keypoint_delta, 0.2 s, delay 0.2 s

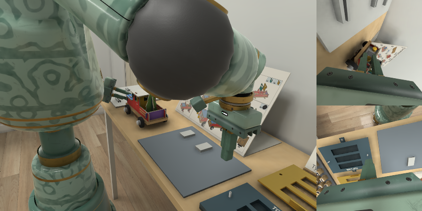R 159 310 447, -1 100 -2, -48 1 88, 0. L -141 384 1017, 95 32 -4, 32 -93 17, 13. Base. Camera 450, 0 39 92, 100 0 0

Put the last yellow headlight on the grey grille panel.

R500500500502500496498500504 L501500497496513498505488503 B500500500
